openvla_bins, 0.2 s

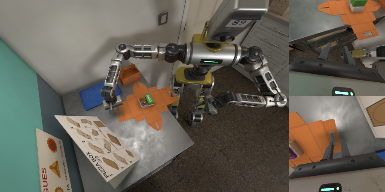R -193 95 890, 4 55 83, -93 32 -17, 23. L 331 88 852, -69 35 63, 8 -83 55, 40. Base. Camera 1696, -4 -56 -83

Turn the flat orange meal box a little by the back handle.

127 136 143 128 128 128 53 128 128 128 128 128 128 92 128 128 128
